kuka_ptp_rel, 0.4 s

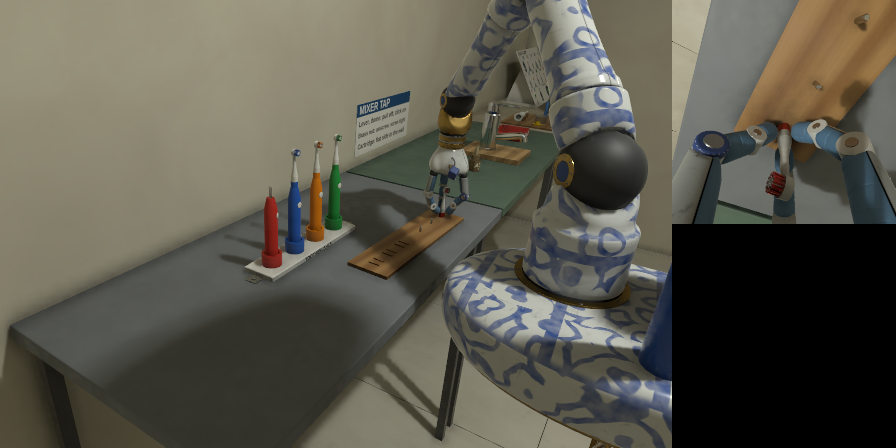R joints 52 38 6 105 -6 37 -37, 372 -337 832, 0 0 -100, 100 -9 0, 16, tips 0 -16 146, 14 8 146, -14 8 146. Torso joints 514. Base. Camera 41 739 1274, 46 -79 -41, -86 -51 4

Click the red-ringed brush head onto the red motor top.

GRIP(0.0)
SET_thumb({thumb_x 0.0, thumb_y 3.5, thumb_z 0.0})
SET_index({index_x -3.5, index_y -3.1, index_z -0.4})
SET_middle({middle_x 3.8, middle_y -2.1, middle_z -0.6})
